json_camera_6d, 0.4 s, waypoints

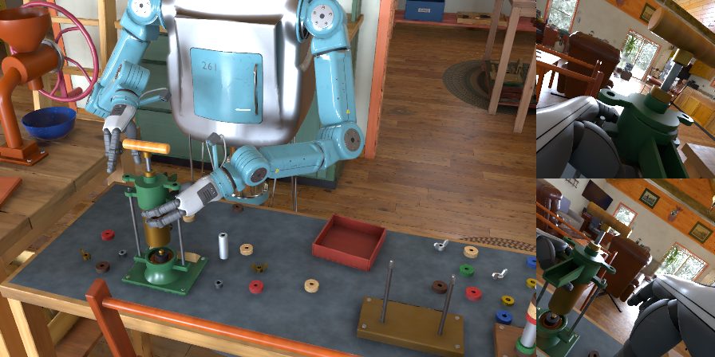R -328 -34 1165, 8 98 17, -28 19 -94, 70, tips 16 -12 123, 15 103 125, 6 43 74. L -238 62 1078, -90 26 36, 19 -50 84, 46, tips 14 -17 124, 23 -77 125, 6 -79 125. Base. Camera 788, 0 -86 -51
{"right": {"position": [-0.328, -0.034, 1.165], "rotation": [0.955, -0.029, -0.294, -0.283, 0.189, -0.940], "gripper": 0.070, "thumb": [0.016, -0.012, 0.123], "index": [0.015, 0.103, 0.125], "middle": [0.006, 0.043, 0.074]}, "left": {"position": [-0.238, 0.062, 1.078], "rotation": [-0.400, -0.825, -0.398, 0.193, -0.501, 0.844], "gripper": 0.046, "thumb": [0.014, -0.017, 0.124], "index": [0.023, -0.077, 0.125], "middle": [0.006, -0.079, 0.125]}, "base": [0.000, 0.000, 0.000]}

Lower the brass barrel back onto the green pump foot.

{"right": {"position": [-0.328, -0.035, 1.165], "rotation": [0.955, -0.029, -0.294, -0.283, 0.189, -0.940], "gripper": 0.070, "thumb": [0.016, -0.012, 0.123], "index": [0.015, 0.106, 0.123], "middle": [0.006, 0.043, 0.074]}, "left": {"position": [-0.237, 0.070, 1.083], "rotation": [-0.400, -0.825, -0.398, 0.192, -0.501, 0.844], "gripper": 0.031, "thumb": [0.022, -0.058, 0.110], "index": [0.021, -0.055, 0.120], "middle": [0.005, -0.057, 0.117]}, "base": [0.000, 0.000, 0.000]}
